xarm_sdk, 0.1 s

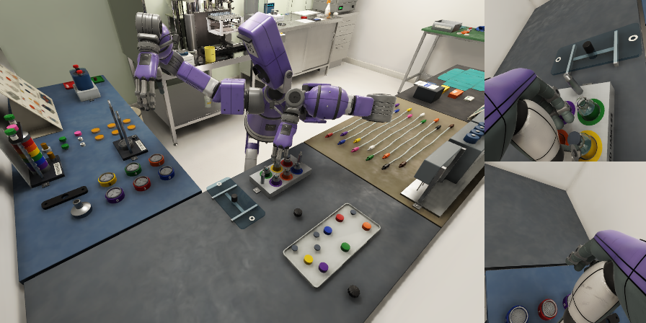R 402 -418 307, 0 0 -100, 100 0 0, 96, tips 15 -12 123, 21 106 124, 4 106 125, -13 107 122. L 413 7 85, 0 0 -100, -96 29 0, 28, tips 15 -26 124, 23 -68 125, 6 -69 125, -10 -40 63. Base. Camera 1146 -97 672, -77 -3 -64, -5 100 1
right.set_servo_cartesian([402.0, -417.9, 307.1, 180.0, 0.0, 90.0])
right.set_gripper_position(850)
right.move_thumb(14.9, -12.0, 123.1)
right.move_index(21.1, 105.6, 124.2)
right.move_middle(3.9, 106.3, 125.3)
right.move_ring(-12.6, 106.7, 121.6)
left.set_servo_cartesian([413.1, 7.0, 84.9, 179.9, 0.0, -106.9])
left.set_gripper_position(249)
left.move_thumb(15.0, -25.6, 123.9)
left.move_index(23.4, -68.2, 124.8)
left.move_middle(5.8, -69.0, 125.0)
left.move_ring(-10.1, -40.0, 62.8)
base.move(0.0, 0.0, 0.0)

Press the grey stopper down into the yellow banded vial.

right.set_servo_cartesian([402.2, -417.9, 307.0, 180.0, 0.0, 90.0])
left.set_servo_cartesian([425.7, 4.0, 88.4, 179.9, 0.0, -106.9])
left.set_gripper_position(260)
left.move_thumb(14.8, -24.4, 123.9)
left.move_index(23.4, -68.4, 124.8)
left.move_middle(5.8, -69.2, 125.0)
left.move_ring(-10.1, -40.3, 65.2)
base.move(0.1, 0.0, 0.0)
